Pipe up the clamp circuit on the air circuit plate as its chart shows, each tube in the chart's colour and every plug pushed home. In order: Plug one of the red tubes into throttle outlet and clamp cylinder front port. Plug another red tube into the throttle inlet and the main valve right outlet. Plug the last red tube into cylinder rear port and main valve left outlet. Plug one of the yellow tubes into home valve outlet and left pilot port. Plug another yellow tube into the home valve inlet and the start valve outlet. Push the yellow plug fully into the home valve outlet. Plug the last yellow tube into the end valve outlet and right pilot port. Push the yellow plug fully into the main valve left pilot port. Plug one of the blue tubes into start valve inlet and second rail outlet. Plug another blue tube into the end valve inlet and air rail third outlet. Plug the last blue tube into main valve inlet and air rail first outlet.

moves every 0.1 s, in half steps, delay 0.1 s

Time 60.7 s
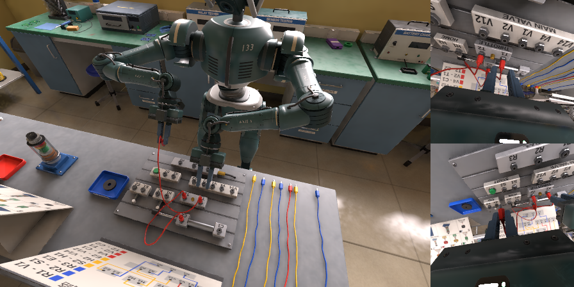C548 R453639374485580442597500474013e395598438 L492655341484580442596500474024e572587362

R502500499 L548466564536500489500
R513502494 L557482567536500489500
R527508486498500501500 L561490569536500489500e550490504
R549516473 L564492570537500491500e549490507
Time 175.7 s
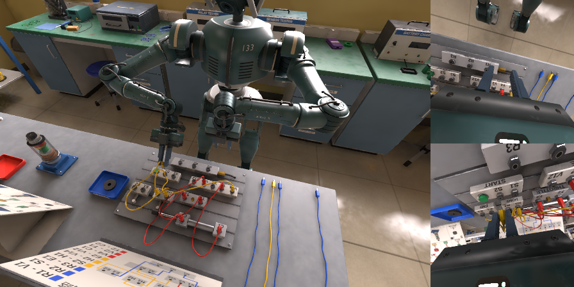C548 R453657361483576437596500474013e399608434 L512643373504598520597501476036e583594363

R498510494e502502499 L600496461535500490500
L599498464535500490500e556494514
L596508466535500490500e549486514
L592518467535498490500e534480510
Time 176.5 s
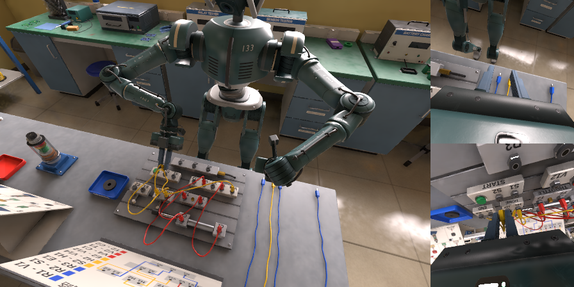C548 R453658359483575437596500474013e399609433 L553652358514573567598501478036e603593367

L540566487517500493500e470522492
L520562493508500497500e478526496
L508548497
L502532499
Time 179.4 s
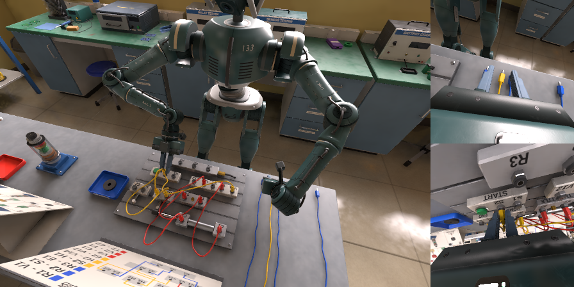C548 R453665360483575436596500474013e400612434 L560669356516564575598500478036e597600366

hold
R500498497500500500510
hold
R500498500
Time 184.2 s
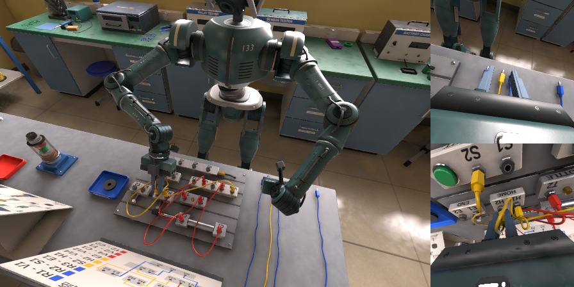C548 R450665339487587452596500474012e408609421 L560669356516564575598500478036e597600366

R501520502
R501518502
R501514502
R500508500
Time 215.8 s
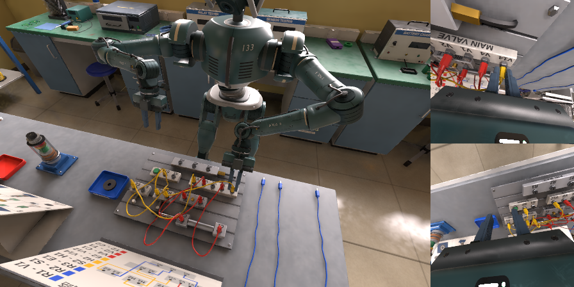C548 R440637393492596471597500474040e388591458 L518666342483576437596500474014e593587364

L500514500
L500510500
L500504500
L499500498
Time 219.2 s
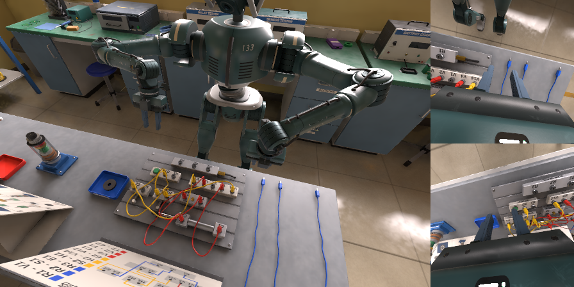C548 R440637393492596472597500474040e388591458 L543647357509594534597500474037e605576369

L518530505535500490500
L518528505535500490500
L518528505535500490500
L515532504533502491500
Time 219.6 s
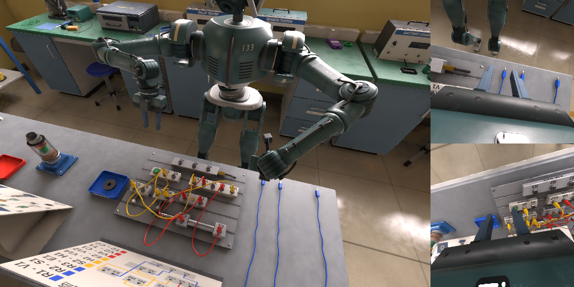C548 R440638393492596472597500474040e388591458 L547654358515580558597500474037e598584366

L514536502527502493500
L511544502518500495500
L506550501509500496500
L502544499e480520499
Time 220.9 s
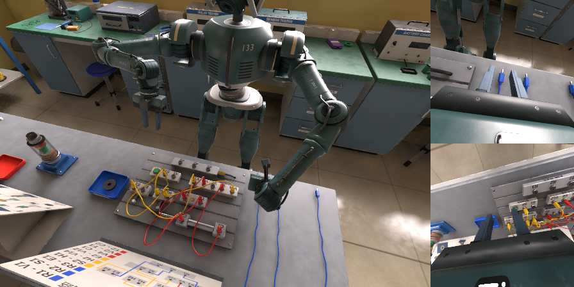C548 R440638393493596472597500474040e388591458 L551670359520564574596500474029e588597364

L504528499500504500500
L503530500
L503526500
L503518500
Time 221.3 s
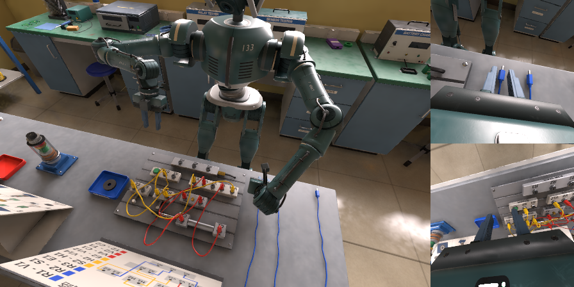C548 R440638393493596472597500474040e388591458 L551675359522564574596500472024e586601364

L500510500
L499504498
hold
hold
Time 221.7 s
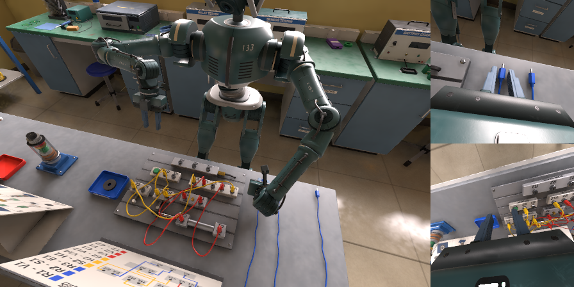C548 R440638393493596472597500474040e388591458 L551677358522564574596500472024e585603364

L500500500500500500477
hold
hold
hold
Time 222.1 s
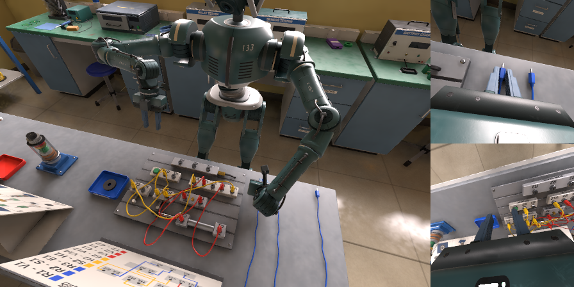C548 R440638393492596472597500474040e388591458 L551677358522564574596500472014e585603364

hold
hold
L500488500
L501472502498502501500
L501454502492502503500
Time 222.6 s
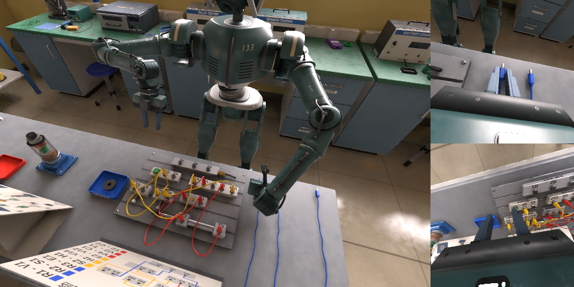C548 R440638393493596472597500474040e388591458 L551676359522564573596500472014e585602364

L501442504487502506500e543444502
L502436506478504511500
L503436508472504512500
L503436508470504516500
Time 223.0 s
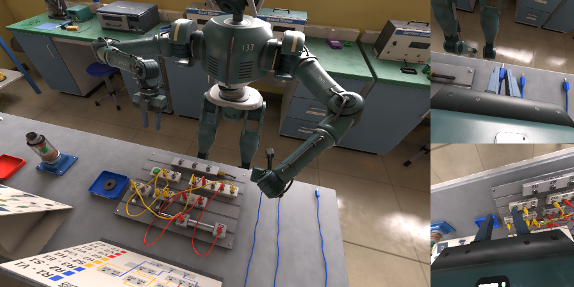C548 R440638393493596472597500474040e388591458 L552663359519575563595502469014e595591365

L502436506470506516500
L502436506469506515500
L503436508469506515500
L503436508469506515500e553458536
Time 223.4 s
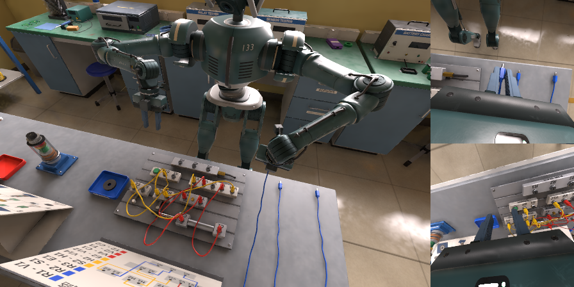C548 R440638393493596472597500474040e388591458 L552649361511590542593505464014e609580371

L502436506469506515500
L502434506469506515500
R503500500500500500516 L502434506469506515500
R515502497500498500500 L502434506467506516500
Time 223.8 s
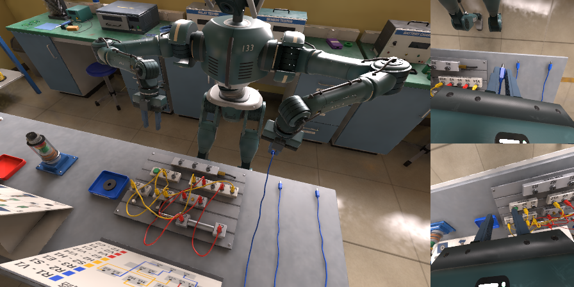C548 R440638393493596472597500474040e388592458 L553634362502598518591506458014e621572379

R529506492502494499500 L502434506467506516500
R554510486500488497500e510506451 L502434506470506516500
R575514481498482497500e517508434 L499432506470506516500
R586516476493480497500e525512424 L499432506469506515500
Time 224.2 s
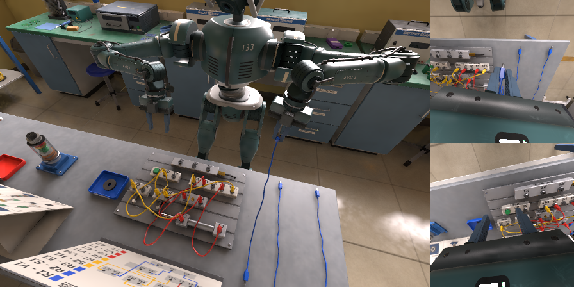C548 R449639391496596471598498481056e390593451 L553619363489599494588507452014e630569388

R590518475489480498500 L502432506469504515500
R592516477486480498500 L502426503469504515500
R592516477484480499500 L501424502469506515500
R592516477482478498500 L497424500469506515500
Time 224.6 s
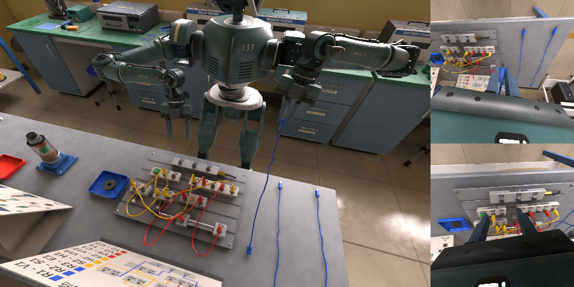C548 R469643386502593463600496496056e397597433 L553602364477593470585504448014e637569396

R592518477482478498500e552522434 L497426495470506514500e514494527
R590516478484480499500e555518436 L497434495478504511500
R592514477487480499500e558520440 L498444497486502508500
R592516477489478498500e562520446 L499452498489502505500
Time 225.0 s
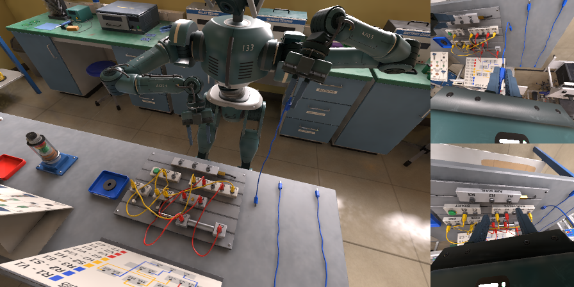C548 R490647380510588453599496513056e409602418 L552587363468583454583501444014e640568402

R590518478489478498500 L499456498491502504500
R590514478489480498500 L499456498493502505500
R592514477489480498500 L499456498493502505500
R592516477489478498500e565514467 L499450498
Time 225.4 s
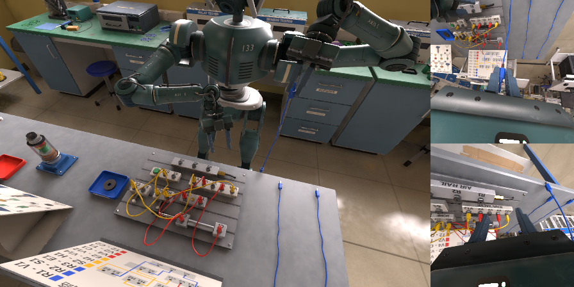C548 R510650375518583448596497529056e424606407 L552576363464579450582501443014e640566402

R590516478489478498500e564512472 L500446500496500501500
R587514481489480498500e562510476 L500442500
R581514482490482497500e558508481 L500442500498500501500
R560510485493486497500 L500454500
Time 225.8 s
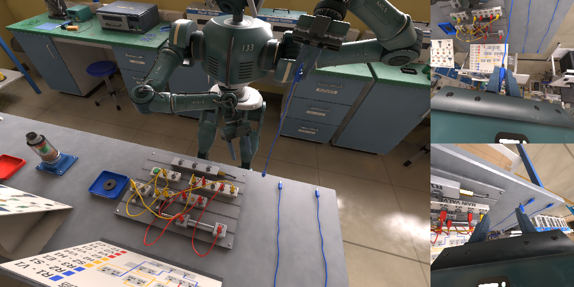C548 R530654371528579445590499544056e439609400 L552564363463577448582500443014e637561401

R537506491494490499500 L498470501
R517502496 L500486500
hold
R500500500
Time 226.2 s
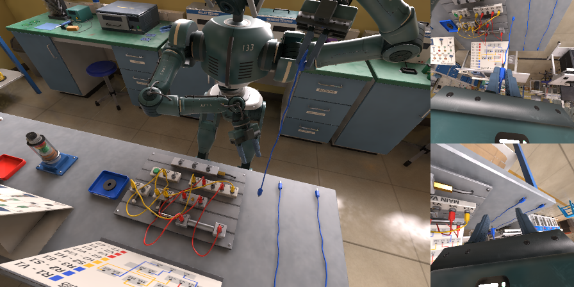C548 R538655369532577444587500549056e446610398 L552558363463577447582500443014e635558401

hold
hold
hold
hold
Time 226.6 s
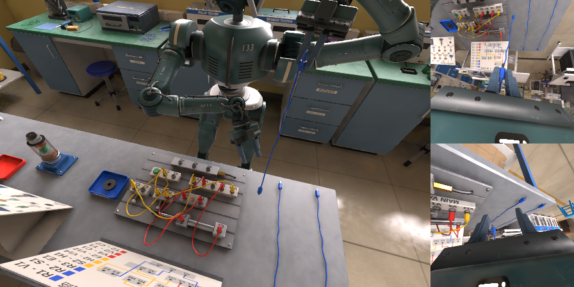C548 R538655369532576444587500549056e445610398 L552558363463577447582500443014e635558401

hold
hold
hold
hold
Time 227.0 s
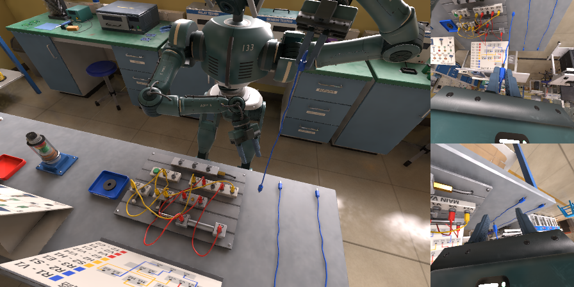C548 R538655369532577444587500549056e445610398 L552558363463577447582500443014e635558401

hold
hold
hold
hold
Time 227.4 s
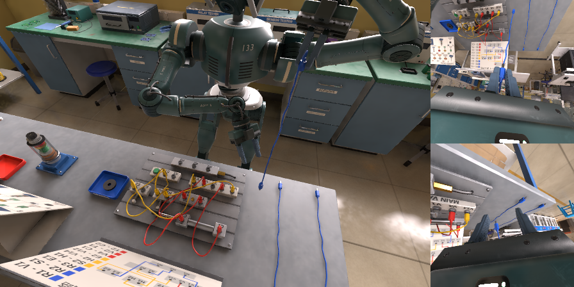C548 R537655369532577444587500549056e445610398 L552558363463577447582500443014e635558401

hold
hold
hold
hold
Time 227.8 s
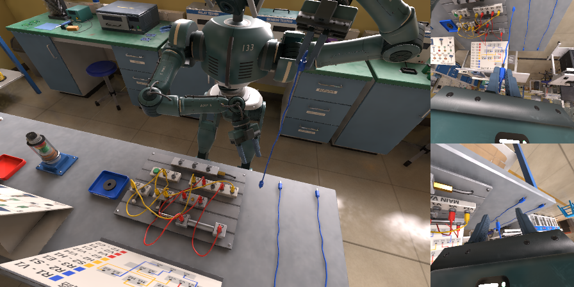C548 R537655369532577444587500549056e445610398 L552558363463577447582500443014e635558401

hold
hold
hold
hold
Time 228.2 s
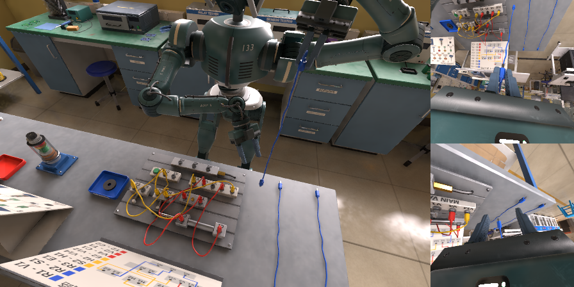C548 R537655369532577444587500549056e445610398 L552558363463577447582500443014e635558401

hold
hold
hold
hold
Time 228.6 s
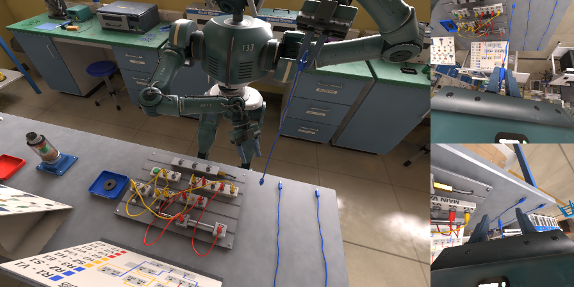C548 R537655369532577444587500549056e445610398 L552558363463577447582500443014e635558401

hold
hold
hold
hold
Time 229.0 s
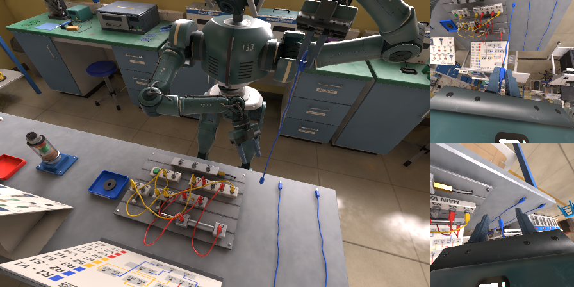C548 R538655369532577444587500549056e445610398 L552558363463577447582500443014e635558401

hold
hold
hold
hold
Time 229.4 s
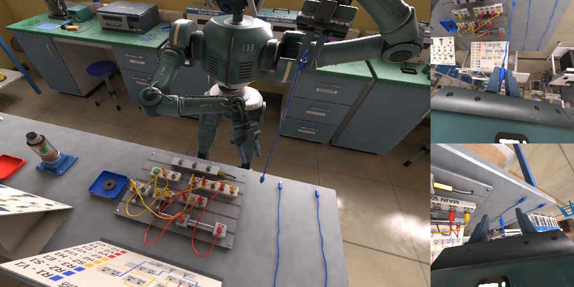C548 R538655369532577444587500549056e445610398 L552558363463577447582500443014e635558401

hold
hold
hold
hold
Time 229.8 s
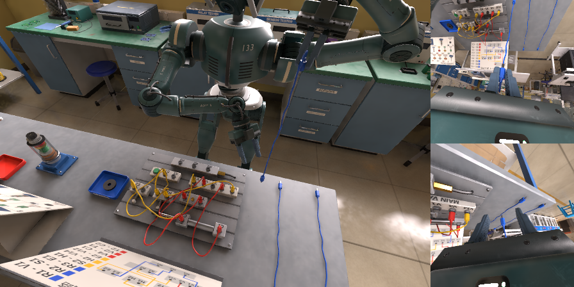C548 R538655369532577444587500549056e445610398 L552558363463577447582500443014e635558401

hold
hold
hold
hold
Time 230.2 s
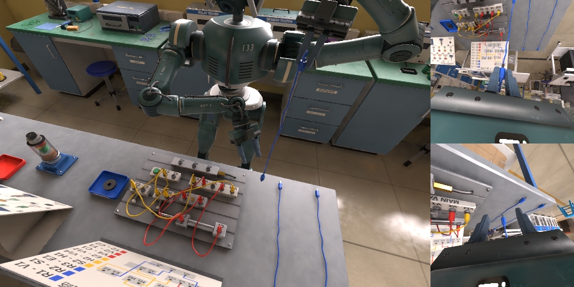C548 R538655369532577444587500549056e445610398 L552558363463577447582500443014e635558401

hold
hold
hold
hold
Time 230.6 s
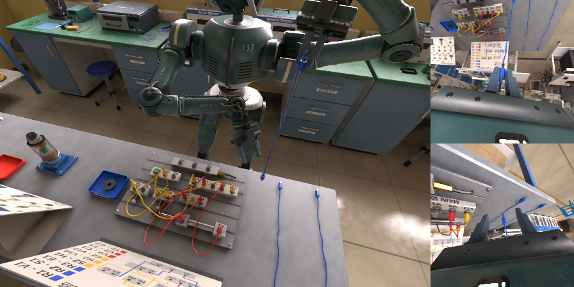C548 R537655369532577444587500549056e445610398 L552558363463577447582500443014e635558401

hold
hold
hold
hold
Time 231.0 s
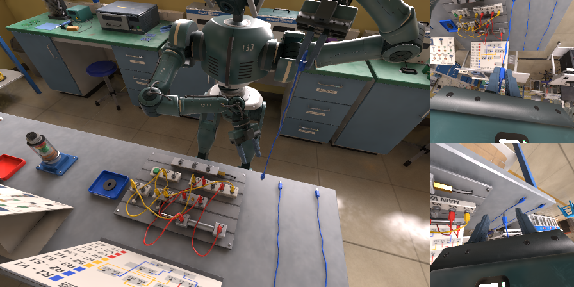C548 R537655369532577444587500549056e445610398 L552558363463577447582500443014e635558401

hold
hold
hold
hold
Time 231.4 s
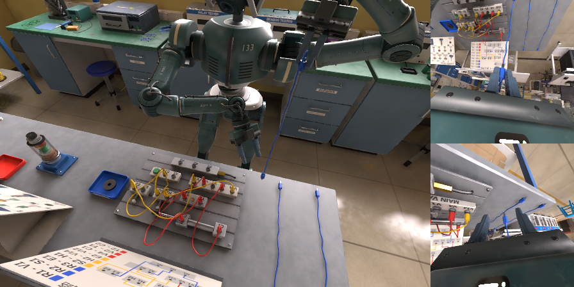C548 R538655369532577444587500549056e445610398 L552558363463577447582500443014e635558401

hold
hold
hold
hold
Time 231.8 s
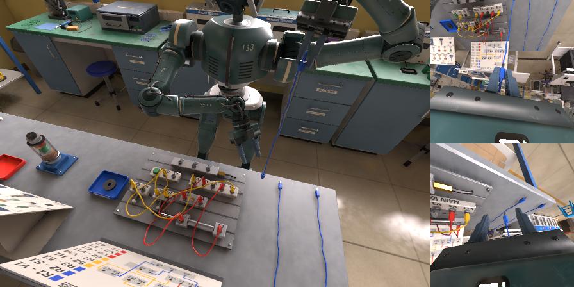C548 R538655369532577444587500549056e445610398 L552558363463577447582500443014e635558401

R502500499500500500478
R506504491
R512508479
R521512461499500498500
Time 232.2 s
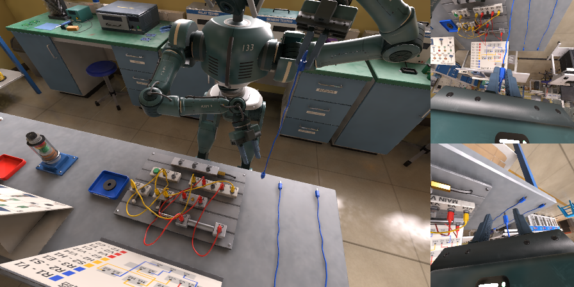C548 R538656367532577444587500549041e446611398 L552558363463577447582500443014e635558401

R531514446499500498493
R531512446
R527508452
R519502465499500498500
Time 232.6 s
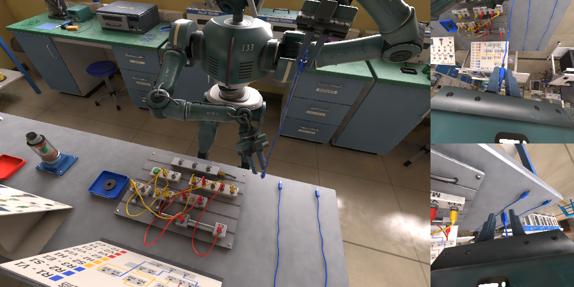C548 R545658356532576444587500549030e452612397 L552558363463577447582500443014e635558401

R512500479
hold
hold
R500500500500500500470
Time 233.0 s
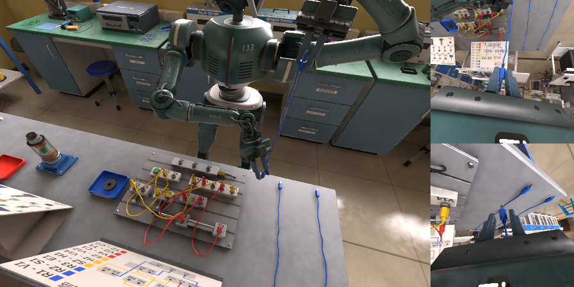C548 R547659352533576443587499549030e456612396 L552558363463577447582500443014e635558401

hold
hold
hold
hold
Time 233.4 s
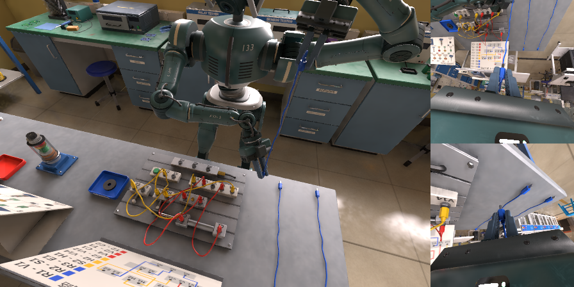C548 R547659352533576444587499549014e456612396 L552558363463577447582500443014e635558401

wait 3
R489488508500504500500 L493514500
R474476518500510500500e479486498 L484530502500496500500
R456458531500516500500e469476497 L474552501500494500500
R440446543500522500500 L464570501500492500500
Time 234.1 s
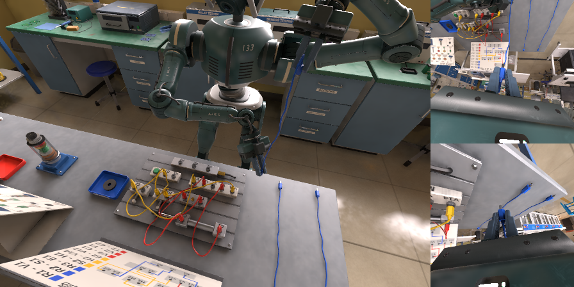C548 R544656354531576442589499546013e453610396 L550562363464577447583500444014e635558400

R429444545500526500500 L460580502500490500500
R418450540501528502500 L460584502500490500500e483496480
R406468530501528502500 L458584500503490500500e475490476
R395484518501530502500 L457584501504490499500e464488467
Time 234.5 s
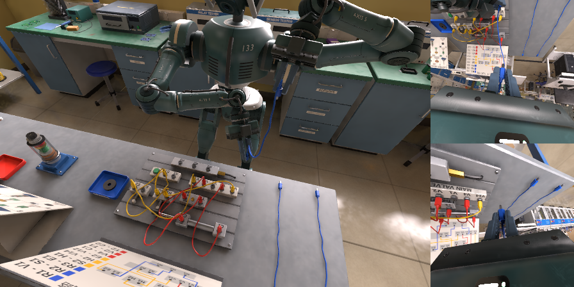C548 R529644364520576438596499529013e443606397 L542579363468576444586500450014e632558396

R388496511501530502500 L457586501508490497500e456488458
R383500511500530500500 L458586503510490498500e448490454
R383502511500530500500 L458584503510490498500e442492453
R384502509501530502500 L458584503509490496500
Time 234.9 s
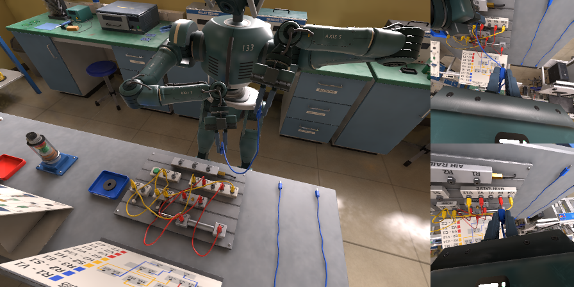C548 R505642367506576435600499507013e427605404 L532598364473580446590501457014e623556387

R384500509501528502500 L458584503506490498500
R386502509500528500500e431490561 L458584500498490501500
R395508503500526500500e438488561 L460584502492490503500
R408518491501522502500e452496553 L460584502490490502500
